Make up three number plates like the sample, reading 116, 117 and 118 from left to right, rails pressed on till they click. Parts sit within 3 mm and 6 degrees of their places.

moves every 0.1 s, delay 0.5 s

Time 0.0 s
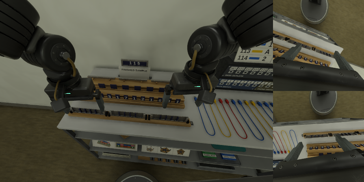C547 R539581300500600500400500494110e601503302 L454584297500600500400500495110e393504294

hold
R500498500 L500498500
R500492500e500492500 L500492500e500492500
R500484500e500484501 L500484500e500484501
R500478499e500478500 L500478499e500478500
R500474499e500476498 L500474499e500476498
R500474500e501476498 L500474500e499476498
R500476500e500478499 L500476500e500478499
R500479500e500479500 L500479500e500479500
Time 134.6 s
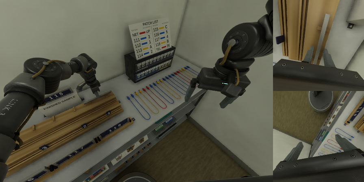C547 R561581302500600500403500524110e619498284 L426656376500600499444500583032e418563319

L500504500
L500508500
L500511499
L500510500
L500506500
hold
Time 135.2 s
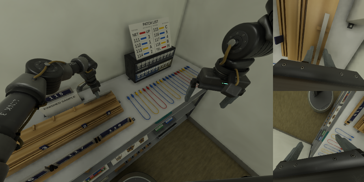C547 R561581302500600500403500524110e619498284 L426657376500600500444500583032e418564319

hold
L500500500500500500468
hold
hold
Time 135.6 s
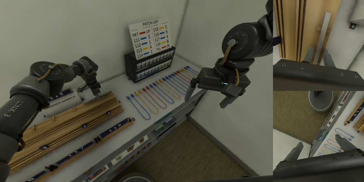C547 R561581302500600500403500524110e620499284 L426661376500600500444500583032e420567319

hold
hold
hold
hold
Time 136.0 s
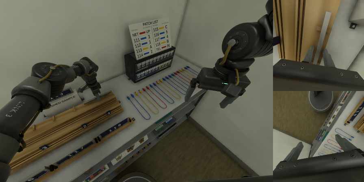C547 R561581302500600500403500524110e619498284 L426661376500600500444500583017e420567319

hold
L501492498
L504486494
L513487481e473478496
L522492466
L528495458
L530498456
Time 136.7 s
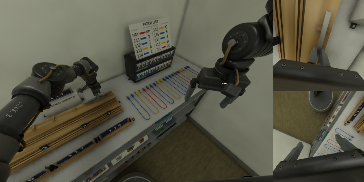C547 R561581302500600500403500524110e619498284 L426661376500600500444500583012e419566319

L531501455
L532501455
L532501455e498500499
L531501455
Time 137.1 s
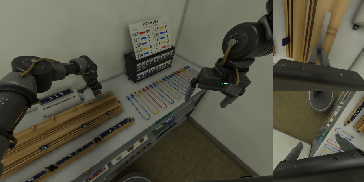C547 R561581302500600500403500524110e620498284 L433656366499600500444499583012e407559317

L531501455
L531501456
L528503459
L524505464
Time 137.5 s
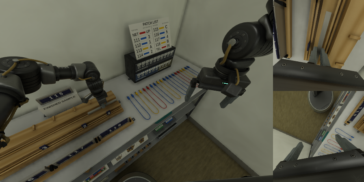C547 R561581302500600500403500524110e620498284 L446656347500600500444499583012e403559315

L517507476
L508508488e509504502
L503507495
L501503499
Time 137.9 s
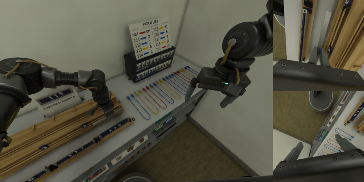C547 R561581302500600500403500524110e619498284 L459657328500600500444500583012e407562317

hold
L499500500
hold
L500500500
